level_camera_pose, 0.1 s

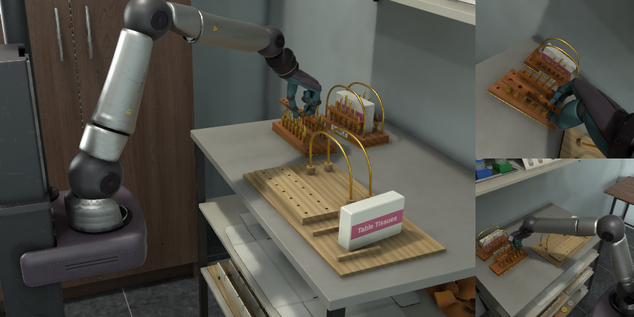R 172 564 1576, -2 100 3, 92 1 40, 14, tips 15 32 124, 23 61 125, 6 60 125, -10 43 56, -22 42 51. Base. Camera 668, 0 41 91, 100 0 0
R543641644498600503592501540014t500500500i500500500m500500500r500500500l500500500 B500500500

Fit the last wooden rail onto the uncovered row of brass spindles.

R543644644498600503592501540000t501511497i499495498m500495498r500499500l501500500
